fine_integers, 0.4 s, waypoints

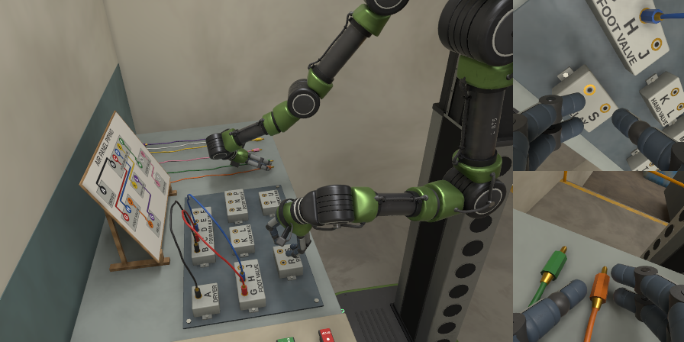R 411 -407 20, -85 -4 -52, -27 89 37, 21, tips 0 -19 145, 12 19 147, -12 20 147. L 436 155 130, 16 -28 -95, 76 -58 30, 23, tips 0 20 146, 12 -20 147, -12 -20 146. Base. Camera 559 875 822, -7 -84 -54, -99 12 -6
41104,-40694,1976,5282,-20640,-2361,2092,0,-1860,14466,1151,1927,14659,-1152,1958,14683,43619,15481,12979,25390,12189,318,2293,0,2033,14561,1151,-1975,14689,-1152,-1967,14619,0,0,0

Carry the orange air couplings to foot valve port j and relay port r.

41087,-40591,1480,5321,-20682,-2392,2489,0,-2316,14629,1151,1888,14660,-1151,2031,14693,43625,15481,12956,25395,12192,310,2307,0,2085,14486,1151,-1993,14704,-1152,-1967,14625,-5,8,3
